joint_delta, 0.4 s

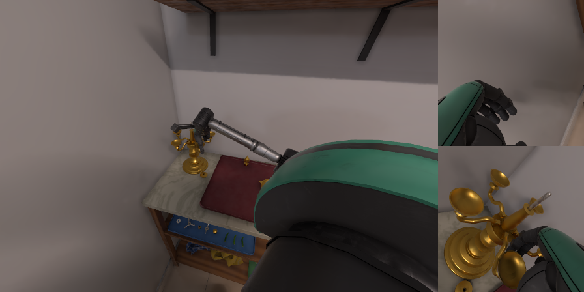R joints 30 54 -20 99 29 -84 46, 530 -417 198, -1 -7 -100, 87 -49 2, 60, tips 15 9 124, 23 84 125, 6 84 125, -10 40 65, -21 39 59. L joints -41 12 0 132 3 -54 6, 268 230 -13, -3 4 -100, -100 5 3, 39, tips 15 -20 124, 21 -74 125, 4 -74 126, -12 -75 122, -28 -76 109. Torso joints 378. Base. Head -46 34. Camera 71 -63 604, 57 -59 -57, -72 -70 1

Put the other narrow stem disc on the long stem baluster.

R546503509510521448479500t500500500i500500500m500500500r500500500l500500500 Lt500500500i500500500m500500500r500500500l500500500 B500500500
